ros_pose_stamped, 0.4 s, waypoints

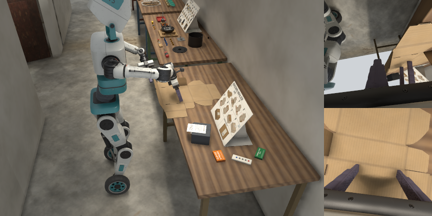R 517 -45 838, 31 0 -95, -1 -100 0, 112. L 336 177 853, 16 -77 -61, 99 13 10, 0. Base. Camera 87 -1776 2039, 14 79 -60, 98 -18 -1
right_pose: {position: {x: 0.5172, y: -0.0455, z: 0.8378}, orientation: {x: 0.988, y: -0.004, z: 0.157, w: 0.001}}
right_gripper: {position: 0.1118}
left_pose: {position: {x: 0.3363, y: 0.1766, z: 0.8533}, orientation: {x: 0.610, y: 0.659, z: -0.256, w: 0.359}}
left_gripper: {position: 0.0000}
base: {forward: 0.0000, left: 0.0000, turn_left: 0.000}

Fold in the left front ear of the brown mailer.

right_pose: {position: {x: 0.5127, y: -0.0461, z: 0.8274}, orientation: {x: 0.989, y: -0.001, z: 0.149, w: 0.000}}
right_gripper: {position: 0.1121}
left_pose: {position: {x: 0.3612, y: 0.1781, z: 0.8491}, orientation: {x: 0.618, y: 0.655, z: -0.260, w: 0.347}}
